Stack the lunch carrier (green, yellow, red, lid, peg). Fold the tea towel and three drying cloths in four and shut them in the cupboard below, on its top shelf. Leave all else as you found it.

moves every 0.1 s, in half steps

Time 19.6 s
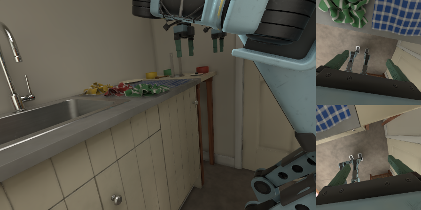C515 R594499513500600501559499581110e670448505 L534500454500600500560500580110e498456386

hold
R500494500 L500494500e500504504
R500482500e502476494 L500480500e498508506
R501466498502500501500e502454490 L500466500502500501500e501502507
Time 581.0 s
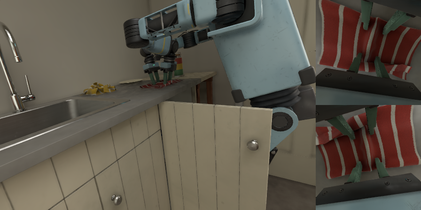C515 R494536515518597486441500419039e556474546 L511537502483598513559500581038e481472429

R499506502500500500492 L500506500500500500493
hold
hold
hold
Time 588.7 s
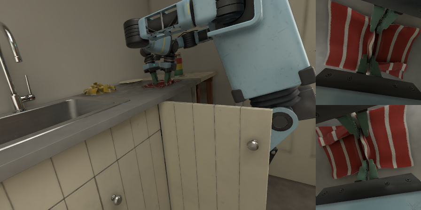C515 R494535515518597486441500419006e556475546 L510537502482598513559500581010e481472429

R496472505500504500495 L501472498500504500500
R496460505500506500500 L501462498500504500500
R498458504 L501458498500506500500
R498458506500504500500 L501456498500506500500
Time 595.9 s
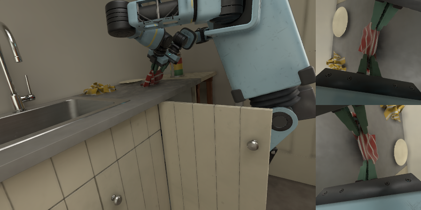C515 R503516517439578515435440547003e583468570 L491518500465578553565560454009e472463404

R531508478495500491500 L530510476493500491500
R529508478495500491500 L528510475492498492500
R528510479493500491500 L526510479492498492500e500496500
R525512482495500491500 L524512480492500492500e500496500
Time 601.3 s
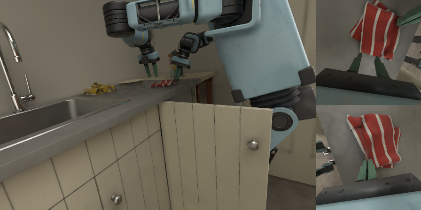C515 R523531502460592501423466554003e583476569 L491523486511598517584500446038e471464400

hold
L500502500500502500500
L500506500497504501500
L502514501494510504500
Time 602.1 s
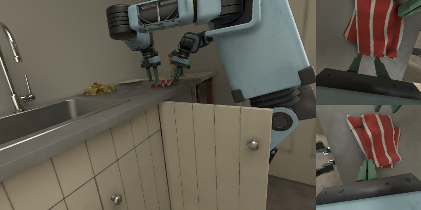C515 R523531502460592501423466554003e583475569 L492529486508599508574500433038e472466406

L500526500497508503500
L500526500
L500518500
L500512500
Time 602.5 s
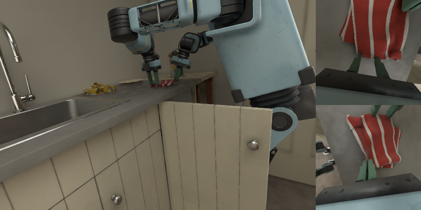C515 R523531502460592501423466554003e583475569 L492534486507599507573500431038e473468407

L500508500
hold
hold
hold
L500504500500498500500
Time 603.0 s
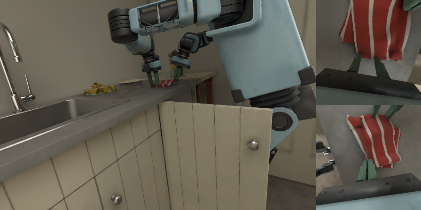C515 R523531502460592501423466554003e583475569 L492535486507599507573500432038e473468407

L500508500500494500500
L502510501500494500500
L501510503500494500500
hold
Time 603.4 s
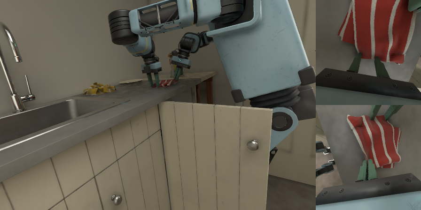C515 R523531502460592501423466554003e583475569 L492537486507599507576499435038e473469407

hold
hold
L500502500
L502506501501500503500
L502508501
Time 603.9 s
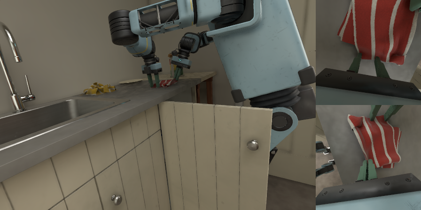C515 R523531502460592501423466554003e583475569 L492538487506600508576501435038e473470408

L502508501
L500508500500500500494
L500508500
hold
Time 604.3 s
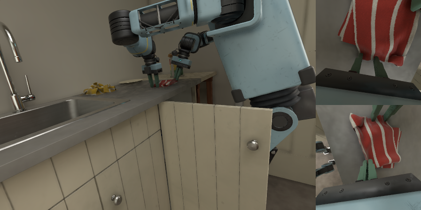C515 R523531502460592501423466554003e583475569 L492538487505599508576501435032e473470408

hold
R500500500 L501508498499500497494
hold
hold
hold
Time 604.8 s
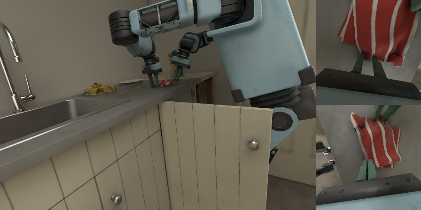C515 R523531502460592501423466554003e583475569 L492538487506599509576501435027e473470407

L501508498500500500494
hold
hold
hold
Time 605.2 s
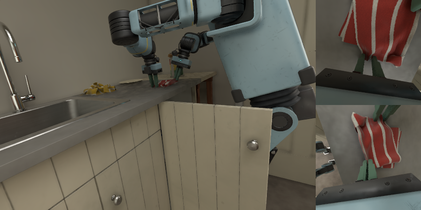C515 R523531502460592501423466554003e583475569 L492538487505599509576502435021e473470407

L502508496498500499494
hold
hold
L501508498
L501508498499500497494
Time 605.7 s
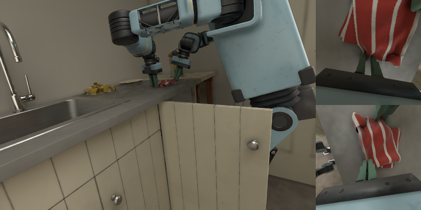C515 R523531502460592501423466554003e583475569 L492538487505599509576502435010e473470407

hold
L502508496498500499500
hold
L501508498498500499497
hold
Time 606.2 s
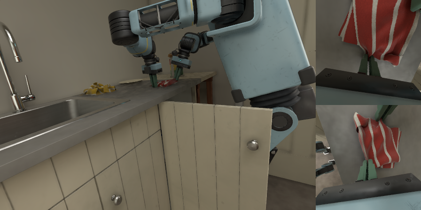C515 R523531502460592501423466554003e583475569 L492538487505599509576502435007e473470407

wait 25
L501510498
hold
L501508498
hold
hold
hold
hold
hold
hold
hold
hold
hold
hold
hold
hold
hold
L501510498
hold
L501508498
hold
hold
hold
hold
hold
hold
hold
hold
hold
hold
L501510498
hold
hold
L500502500
L501502498
L503496499
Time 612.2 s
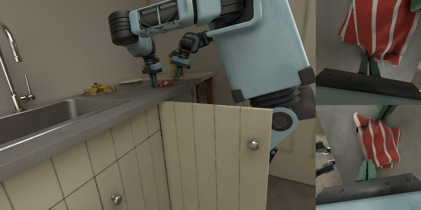C515 R523531502460592501423466554003e583476569 L492538487506599508576501435007e473470407

L503488499498500499500
L500480500
L499476502
L498476504499500497500
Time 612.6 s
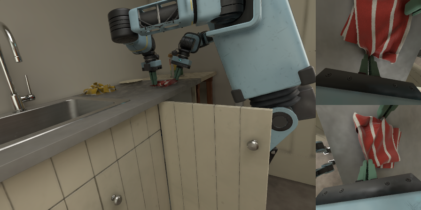C515 R523531502460592501423466554003e583475569 L492533487506600508576500435005e473468408

L498480506499502497500
L496484509501504498500
L494486515501504498500
L493490517501504498500
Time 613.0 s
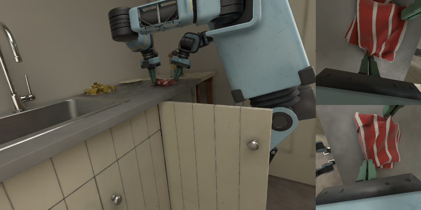C515 R523531502460592501423466554003e583475569 L491530489508599508575499433005e473467409

L493492517501506498500
L495496511
L498498506502502501500
L498500504
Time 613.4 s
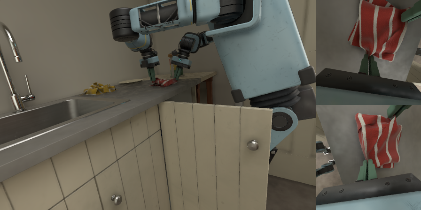C515 R523531502460592501423466554003e583475569 L490529491509599508573499431005e473467411

L499500502
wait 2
L499500502
L497500503500502500500
L493500510500504500500
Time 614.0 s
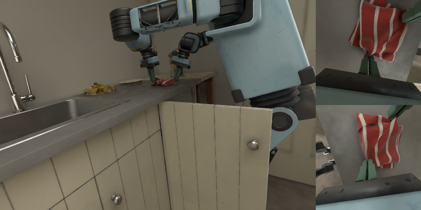C515 R523531502460592501423466554003e583475569 L490529492509599508572500431005e474467411

L491500516497506501500
L491500520497508501500
L491500522499510502500
L490502519499508502500
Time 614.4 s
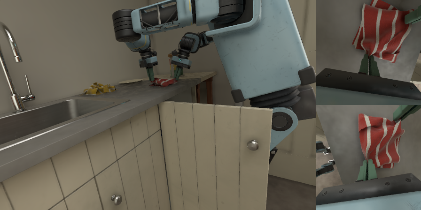C515 R523531502460592501423466554003e583475569 L488529496508599507568499427005e475467416

L491504516500508500500
L494510508
L499514502499502502500
L504518495e500500500
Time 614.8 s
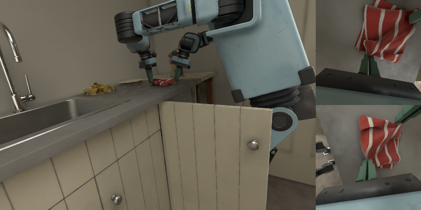C515 R523531502460592501423466554003e583475569 L487531498508599506565499424005e476468418

L505520493
L505518493
L505516493
L502510494
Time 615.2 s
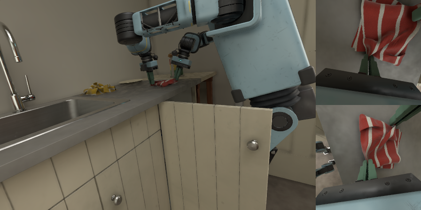C515 R523531502460592501423466554003e583475569 L488535497508600506565499424005e476469417

L501506498
hold
hold
hold
L500502500
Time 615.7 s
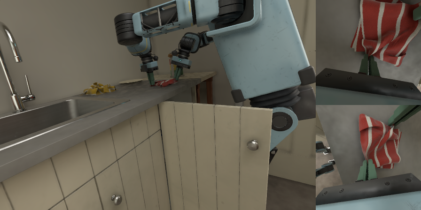C515 R523531502460592501423466554003e583475569 L488535497508600506565499424005e475469417

L500504500
L500506500
hold
L499504502500500500508
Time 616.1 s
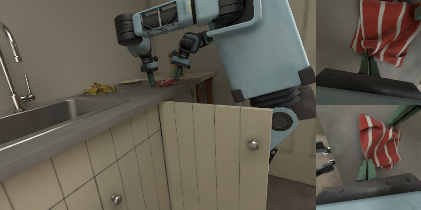C515 R523531502460592501423466554003e583475569 L488536497508600506565499424006e476470417

L498502504
L496502505500500500506
L495500507
L495500507501500498507
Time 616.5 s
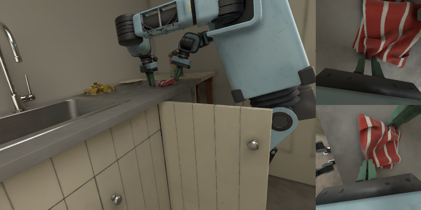C515 R523531502460592501423466554003e583475569 L487536498508599506565499424024e476470418

L495500507
L496500505500500500506
L496500505
L493500506500500500507
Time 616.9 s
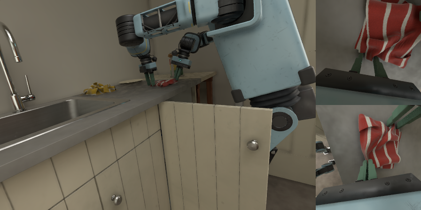C515 R523531502460592501423466554003e583475569 L486536499509599506565499424037e476470419

L495500507
L496498505
L497496501
L500496500
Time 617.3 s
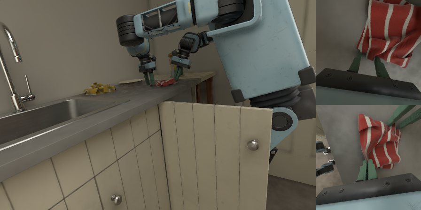C515 R523531502460592501423466554003e583475569 L486536500509599506565499424038e477470420

L500498500
hold
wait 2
L500498500
R500500500500500500510 L500496500
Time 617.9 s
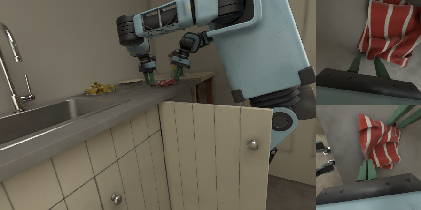C515 R523531502460592501423466554005e583475569 L485535500509599506565499424038e477470420

R499500502500500500507 L500492500
R497500501500500500507 L498488499
R497498501 L498484499
R497498501500500500517 L498484499
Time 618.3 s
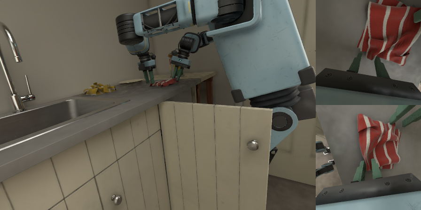C515 R522531503460592501423466554025e583475569 L485533500509599506565499424038e476469420

R497496503 L496480498
R498492504500500500503 L497476497
R498484504 L496470494
R499478502501500498503 L493464491
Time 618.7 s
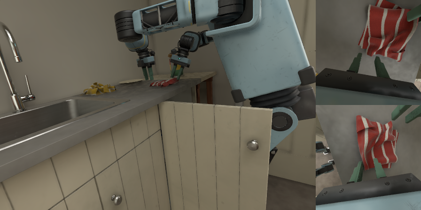C515 R522528503460592501423466554034e583474569 L484527499509599506565499424038e476467418

R499472502499502497500 L493458486
R501470503496506498504 L493456480503498499500
R503474503491512496500 L490456472503494497500e490474463
R506476502486516492504 L490454463504492495500
